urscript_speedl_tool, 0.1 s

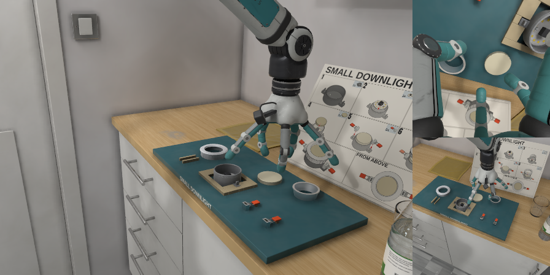R 169 326 744, -1 100 0, 8 0 100, 74, tips 0 -45 146, 112 -36 130, 27 37 147, -26 36 146, -112 -36 130. Camera 426, 0 35 94, 100 -1 0

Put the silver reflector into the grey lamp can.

speedl(in_tool([-0.163, -0.048, 0.060, 0.02, 0.03, 0.26]), a=5)
rq_move(125)
set_thumb([0.000, 0.000, 0.000])
set_index([0.000, 0.000, 0.000])
set_middle([0.000, 0.000, 0.000])
set_ring([0.000, 0.000, 0.000])
set_little([0.000, 0.000, 0.000])
